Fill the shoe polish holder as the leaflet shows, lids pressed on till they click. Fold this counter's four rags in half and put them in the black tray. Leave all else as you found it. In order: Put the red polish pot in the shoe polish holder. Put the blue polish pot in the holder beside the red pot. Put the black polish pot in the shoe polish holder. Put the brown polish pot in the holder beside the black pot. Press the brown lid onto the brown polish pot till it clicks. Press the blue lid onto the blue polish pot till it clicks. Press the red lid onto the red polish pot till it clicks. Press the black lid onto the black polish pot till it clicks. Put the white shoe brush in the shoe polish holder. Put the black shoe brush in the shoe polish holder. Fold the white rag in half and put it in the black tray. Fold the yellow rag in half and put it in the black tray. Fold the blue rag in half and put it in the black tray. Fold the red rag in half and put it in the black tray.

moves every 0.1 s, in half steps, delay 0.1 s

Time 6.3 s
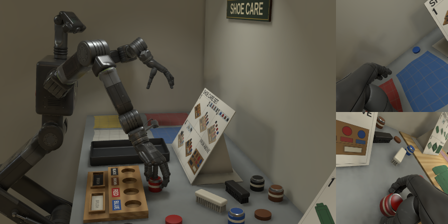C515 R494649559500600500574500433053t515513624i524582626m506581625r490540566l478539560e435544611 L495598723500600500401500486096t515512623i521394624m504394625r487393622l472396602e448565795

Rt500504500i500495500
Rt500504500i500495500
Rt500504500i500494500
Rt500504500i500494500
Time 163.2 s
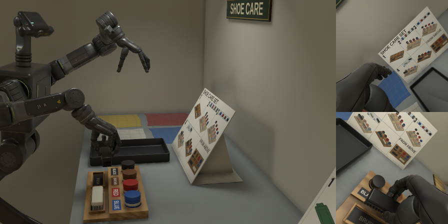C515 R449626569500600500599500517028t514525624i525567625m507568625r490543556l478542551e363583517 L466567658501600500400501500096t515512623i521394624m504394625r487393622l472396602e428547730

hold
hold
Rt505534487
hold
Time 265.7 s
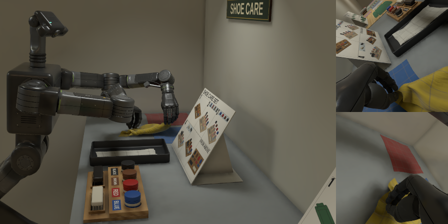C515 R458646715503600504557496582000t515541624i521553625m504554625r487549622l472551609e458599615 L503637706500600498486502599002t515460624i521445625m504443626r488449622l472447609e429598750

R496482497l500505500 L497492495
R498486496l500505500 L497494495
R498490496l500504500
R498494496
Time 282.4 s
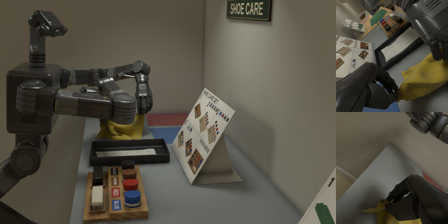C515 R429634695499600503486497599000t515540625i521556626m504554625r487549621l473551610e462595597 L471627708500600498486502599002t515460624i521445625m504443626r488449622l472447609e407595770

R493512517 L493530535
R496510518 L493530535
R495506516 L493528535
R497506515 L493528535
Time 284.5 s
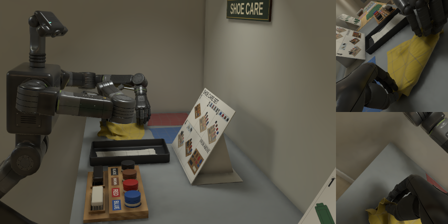C515 R427640707499600503486497599000t515540625i521556626m504554625r487549621l473551610e460598608 L468646731500600498486502599002t515461624i521444626m504443626r488449622l472447609e394600775

Lt500514500i500487500m500489500r500483500l500485500
Lt500511500
Ll501493499
hold
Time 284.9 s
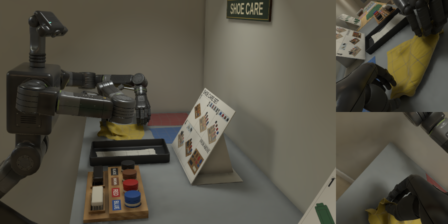C515 R427640707499600503486497599000t515540625i521556626m504554625r487549621l473551610e460598608 L468646731500600498486502599028t515474624i521431626m504432626r487432622l472431609e394600775

hold
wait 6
L499494498t500503500i500497500m500496500r500496500l500496500
L499490498t500509500i500491500m500491500r500491500l500491500
L499482498t500511500i500490500m500489500r500489500l500490500
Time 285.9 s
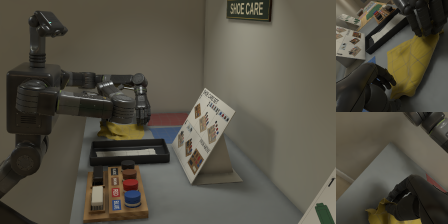C515 R427640707499600503486497599000t515540625i521556626m504554625r487549621l473551610e460598608 L468646731500600498486502599031t515476624i521430626m504430626r488430622l472428609e394600775

L500476496t500508500l500493500
L498476492e503488501
L498482488
L498486483
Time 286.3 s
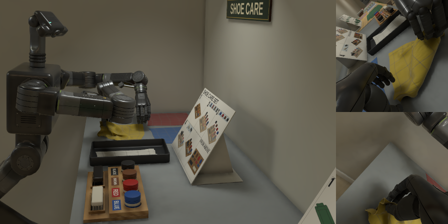C515 R427640707499600503486497599000t515540625i521556626m504554625r487549621l473551610e460598608 L468642731500600498486502599052t515486625i521420626m504419626r488419622l472418609e395599775

L500486473
L500484464
L499486458500502500500
L498492456500504500500
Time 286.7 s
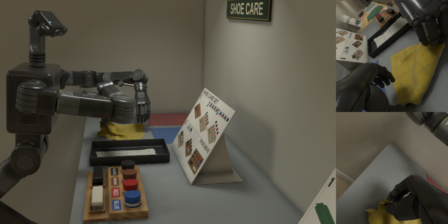C515 R427640707499600503486497599000t515540625i521556626m504554625r487549621l473551610e460598608 L468640726500600498486502599052t515487624i521420626m504419626r487419622l472418609e396598775

L499500454500508500500
L499506454500508500500
L499510455500510500500
L499508460502508499500
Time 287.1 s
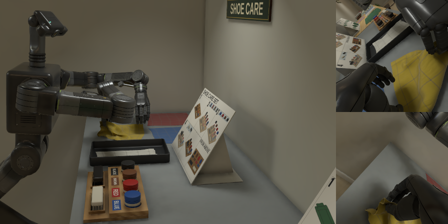C515 R427640707499600503486497599000t515540625i521556626m504554625r487549621l473551610e460598608 L468640718500600498490502600052t515487624i521420626m504419626r488419622l472418609e399599773

L499506471502506499500
L499502480
hold
hold
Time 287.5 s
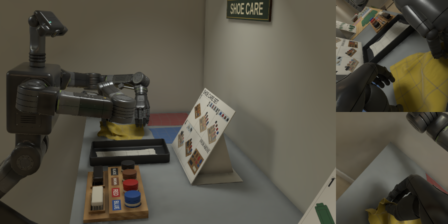C515 R427640707499600503486497599000t515540625i521556626m504554625r487549621l473551610e460598608 L468642712500600499494501600052t515487624i521420626m504419626r488419622l472418609e402601771

hold
L496502497
L496508497
L496516497
L496520497e496502502
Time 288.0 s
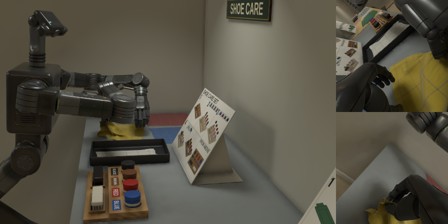C515 R427640707499600503486497599000t515540625i521556626m504554625r487549621l473551610e460598608 L468643712500600499494501600052t515487624i521420626m504419626r488419622l472418609e402601771

L496522497e496502502
R499498498 L496522497
L497522499
L497522499
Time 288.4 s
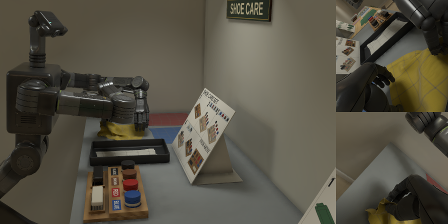C515 R427640707499600503486497599000t515540625i521556626m504554625r487549621l473551610e460598608 L468647712500600499494501600052t515487624i521420626m504419626r488419622l472418609e402602771

L496518497
L496514497
L498510496
L499506498
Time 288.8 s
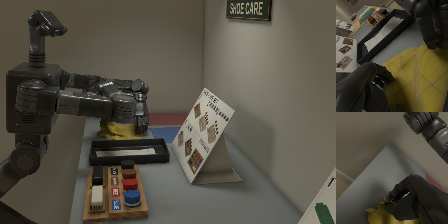C515 R427640707499600503486497599000t515540625i521556626m504554625r487549621l473551610e460598608 L467651712500600499494501600052t515487624i521420626m504419626r488419622l472418609e401603771

L498504496
hold
Lt500498500i500501500m500501500r500505500l500505500
L497502499t501487499i499507499m500504499r500507500l500506500
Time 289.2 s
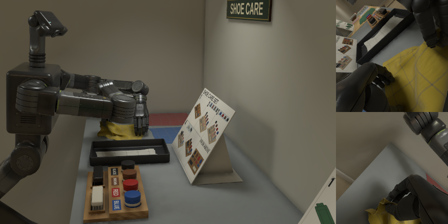C515 R427640707499600503486497599000t515540625i521556626m504554625r487549621l473551610e460598608 L467652711501600499494501600052t515487624i521420626m504420626r488419622l472418609e401604771

Lt502475496i499512498m500506499
Lt503467492i499515497m500509498l500503500
Lt502475494i500511498m500508499r500504500l500504500
Lt500490497i500507499m500508499r500507500l500507500
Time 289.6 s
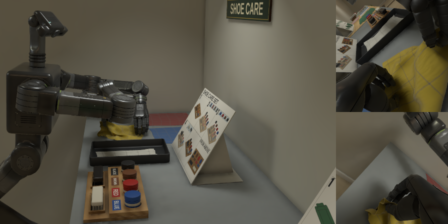C515 R427641707499600503486497599000t515540625i521556626m504554625r487549621l473551610e460598608 L467652712500600499494501600016t517461620i520434623m504426624r488426622l472424609e401604771

Lt499503502i500502500m500506500r500508500l500508500
Lt499506503i500501501r500507500l500507500
Lt499508503i500499501r500505500l501505500
Lt500500501i500502500m500504500
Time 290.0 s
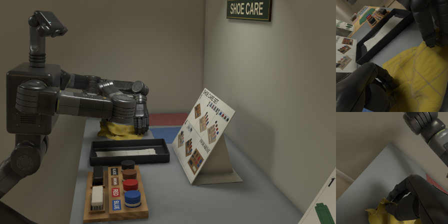C515 R427640707499600503486497599000t515540625i521556626m504554625r487549621l473551610e460598608 L467652711500600498494502600012t516462621i520438624m504432624r488435622l472434609e401604771

Lt500497500i500503500m500504500r500502500l500502500
Lt501488496i500507498m500507499r500502500
Lt502485494i500509497m500508498r500503500l500502500
Lt501490496i500506498r500503500l500503500
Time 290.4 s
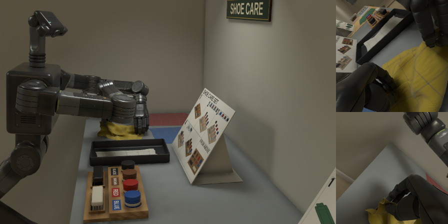C515 R427640707499600503486497599000t515540625i521556626m504554625r487549621l473551610e460598608 L467652712500600498494502600003t516457620i521442623m504436624r488438622l472436609e401604771

Lt500495499i500504500m500503500r500503500l500503500
Lt500500501i500502500m500500501l500503500
Lt500503502r500502500
Lt500504502i500501500m500499501r500503500l500503500
Lt500505502r500502500l500502500
Lt499507502i500497501m500497501r500498500l500498501
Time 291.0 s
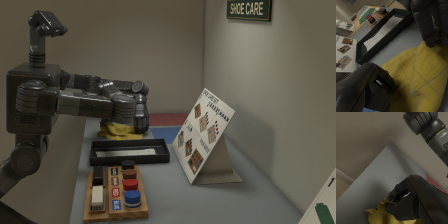C515 R427640707499600503486497599000t515540625i521556626m504554625r487549621l473551610e460598608 L467652712500600499494501600002t516458622i521442624m504440624r488442622l472440609e401604771

L499498498t499513502i500491501m500492501r500491500l500491501
Lt499516501i500487501m500489501r500490499l500486500
Lt500515501i500488501m500490501r500491499
Lt500513501i500491501m500493501r500492500
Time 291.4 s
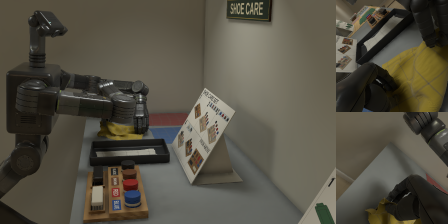C515 R427640707499600503486497599000t515540625i521556626m504554625r487549621l473551610e460598608 L467652712500600498494502600019t515468623i521435625m504434625r488436622l472433610e401604771

Lt500510501i500493501m500495501
Lt500509501l500499500
Lt500510500i500494500m499495500r500497500l500497500
L499500498498500501500t500515500i500489500m499489500r500492500l501492500
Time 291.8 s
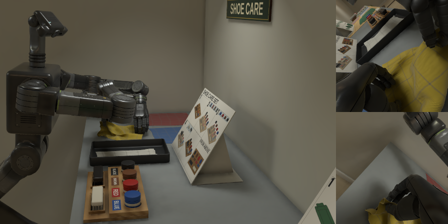C515 R427640707499600503486497599000t515540625i521556626m504554625r487549621l473551610e460598608 L467652711500600498494502600036t515478624i521427625m504427625r488428622l472427609e401604771

Lt500515500i501489500m499489500
L498500501497500499500i500494500m500491500l500495500
Lt501509500i500502500m501499500l500498500
Lt501495500i500503500m501502500r500502500l500501500
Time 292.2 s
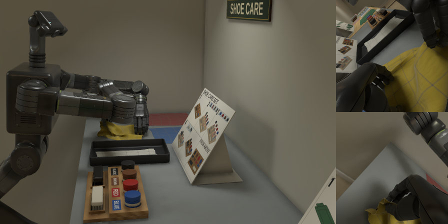C515 R427640707499600503486497599000t515540625i521556626m504554625r487549621l473551610e460598608 L467652711500600497495503600058t515489624i521416626m503416625r487421622l473419609e401604771

Lt501483499i500507500m500506500l500502500
Lt502473496i500510499m500507499
Lt502472495i500511499m500507499
Lt500508501i500497500m500499500r500498500l500498500
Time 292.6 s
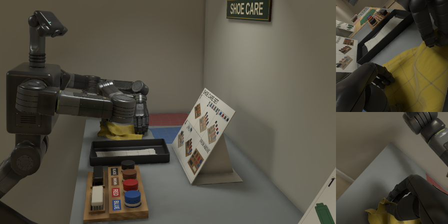C515 R427641707499600503486497599000t515540625i521556626m504554625r487549621l473551610e460598608 L467652712501600497495503600033t516472622i521426625m504422625r488422622l472420609e401604771

Lt499520503m500497501
L499498498t499520503i500492501m500497501r500498500
Lt500502501i500504500m500504500r500505500l500504500
Li500505500r500505500
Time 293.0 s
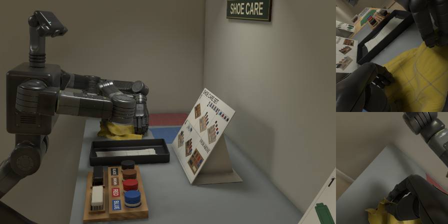C515 R427640707499600503486497599000t515540625i521556626m504554625r487549621l473551610e460598608 L467652711501600497495503600045t515480624i521420626m504421625r487421622l472419609e401604771

L498502501i500506500m500505500r500505500l500504500
Li500505500m500505500r500505500l500504500
Lt500499500i500502500m500501500r500505500l500506500
Lt501484497i500509498m500504499r500505500l500506500
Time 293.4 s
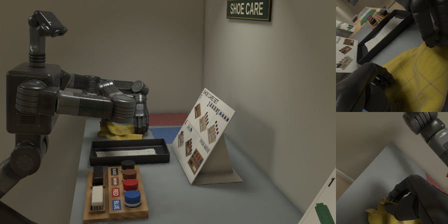C515 R427640707499600503486497599000t515540625i521556626m504554625r487549621l473551610e460598608 L467652712501600497494503600036t515478624i521427626m504427625r488427622l472424609e401604771

Lt502472492i499514496m500506498r500504500l500505500
Lm500507498
Lt499512503i500494502m500499501r500498500l500498500
Lt498518506i501493503m500498502r500501500l500501500
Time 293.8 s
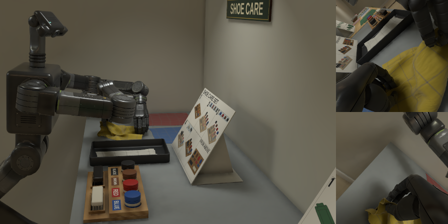C515 R427641707499600503486497599000t515540625i521556626m504554625r487549621l473551610e460598608 L467653711500600497495503600003t517455618i520440622m504433623r488432622l472430609e401604771

Lt499513505i501494502r500503500l500503500
Lt500500501i501500500m500500501r500505500l500505500
Lt500496500i500503500m500502500r500504500l500504500
Lt500496499r500503500
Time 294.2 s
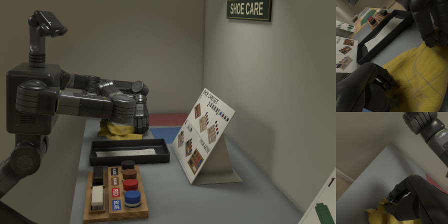C515 R427640707500600503486497599000t515540625i521556626m504554625r487549621l473551610e460598608 L467652711501600497495503600020t515467624i521434625m504431625r488435622l472432609e401604771

Lt501490497i499506499m500504499r500502500l500502500
Lt501487496i499507498m500505499r500502500l501502500
Lt501491498i500505499m500504499
Lt500498500i500501500r500502500l500502500
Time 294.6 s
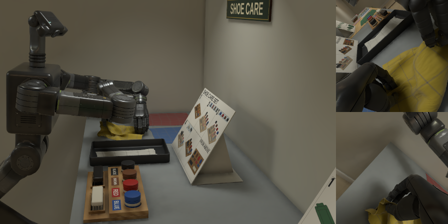C515 R427640707499600503486497599000t515540625i521556626m504554625r487549621l473551610e460598608 L467652711501600497495503600007t516458621i520440624m504433625r488438622l472436609e401604771

Lt500503502r500502500l500502500
Lt499505501i500499500m500502500r500502500l500502500
Lt499505502i500498501r500502500l500502500
Lt499504501
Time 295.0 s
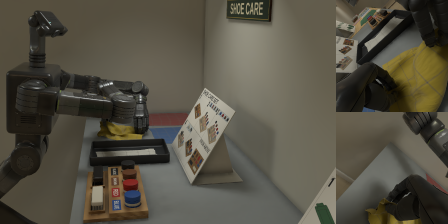C515 R427640707499600503486497599000t515540625i521556626m504554625r487549621l473551610e460598608 L467652711501600497495503600006t516458622i521441624m504435625r488440622l472438609e401604771

Lt500503501
Lm500501500
Lt500499500i500501500m500502500
Lt501493498i500504499m500503499
Lt501489496i500506498m500505499
Lt501491497r500501500l500501500
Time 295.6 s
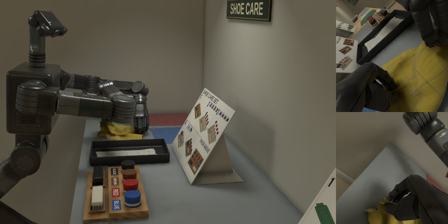C515 R427640707499600503486497599000t515540625i521556626m504554625r487549621l473551610e460598608 L467652711501600497495503600004t516458622i521442624m504436625r488441622l472439609e401604771

L499498498t501486494i500508497m500506498
Lt502480490i499511495m500508497
L499496498t503476487i499514494m501508497r500501500l500501500
Lt504476487i499516494
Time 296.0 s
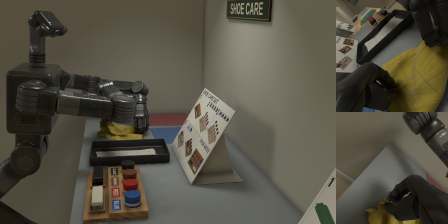C515 R427640707499600503486497599000t515540625i521556626m504554625r487549621l473551610e460598608 L467652712500600497494503600000t515454621i520442624m504442623r488442622l472440609e401604771

hold
Lm500506498r500501500l500501500
Li500517493r500502500l500502500
Lt504478488
Lt504480489i499516494m500505498
Lt503482491i497514495
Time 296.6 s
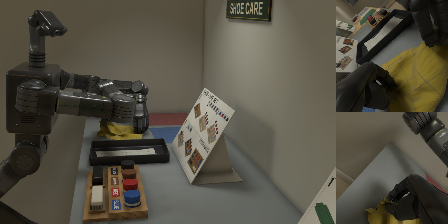C515 R427640707499600503486497599000t515540625i521556626m504554625r487549621l473551610e460598608 L467652712501600497495503600000t515453621i523442625m504442623r488444622l472442609e401604771

Lt503483492m500505499
Lt503484493i499513495m500504499r500501500
L499496498t503485493l500501500
L499492498t503487494i500512496r500501500
L499486498t502489495i499511496
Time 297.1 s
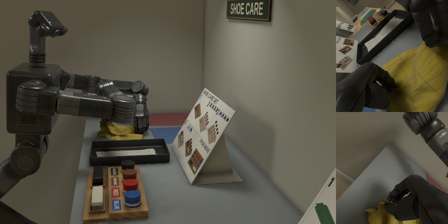C515 R427640707499600503486497599000t515540625i521556626m504554625r487549621l473551610e460598608 L467652712501600497495503600000t515453621i522442625m504442624r488445622l472443609e401604771

L499480498500498500500t502490496i498510497m501503499
L499478498t502491496
L498476496500498500500t502492497i499509497
L498474496t502492497m500503499r500501500l501501500
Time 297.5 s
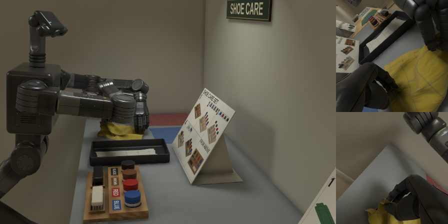C515 R427640707499600503486497599000t515540625i521556626m504554625r487549621l473551610e460598608 L467649712500600497494503600000t515454622i521442625m504442624r488446622l472444609e401603771

L499474498500498500500t502493497i499508497
L497476499m500502499
L497478499503498501500t502494498i499507497
L498482496
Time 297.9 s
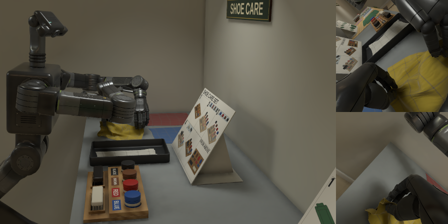C515 R427640707499600503486497599000t515540625i521556626m504554625r487549621l473551610e460598608 L467645712500600497493503600000t514454622i521442625m504442624r488447622l473445609e401602772

L500486496500498500500
hold
Li499508497
L497498499
